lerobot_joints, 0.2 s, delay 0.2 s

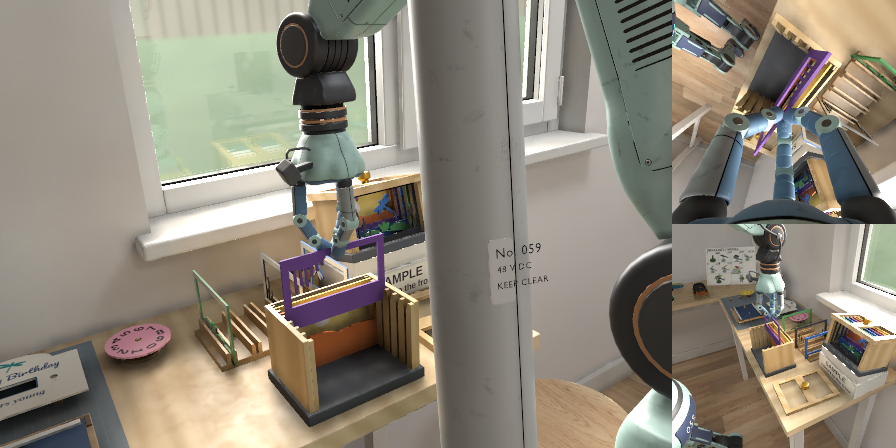R joints -30 6 109 -4 59 12, 339 206 198, -6 0 -100, 94 34 -6, 0, tips 0 -9 146, 5 4 145, -6 4 146. Torso joints 217. Base. Camera -314 333 461, 92 -19 -33, -22 -97 -6
{"j1.pos": -30.2, "j2.pos": 6.4, "j3.pos": 109.1, "j4.pos": -3.6, "j5.pos": 58.9, "j6.pos": 12.3, "grip.pos": 0, "thumb_x.pos": 0.0, "thumb_y.pos": -9.4, "thumb_z.pos": 146.4, "index_x.pos": 5.1, "index_y.pos": 4.4, "index_z.pos": 145.3, "middle_x.pos": -6.0, "middle_y.pos": 4.0, "middle_z.pos": 145.8, "t1.pos": 217.4, "forward.pos": 0.0, "left.pos": 0.0, "turn_left.pos": 0.0}

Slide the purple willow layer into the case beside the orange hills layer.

{"j1.pos": -29.5, "j2.pos": 11.1, "j3.pos": 113.3, "j4.pos": -4.0, "j5.pos": 49.9, "j6.pos": 12.3, "grip.pos": 4, "thumb_x.pos": 0.0, "thumb_y.pos": 5.8, "thumb_z.pos": 138.2, "index_x.pos": -11.7, "index_y.pos": -6.6, "index_z.pos": 133.4, "middle_x.pos": 11.0, "middle_y.pos": -6.9, "middle_z.pos": 132.9, "t1.pos": 217.4, "forward.pos": -0.1, "left.pos": -0.1, "turn_left.pos": 0.0}
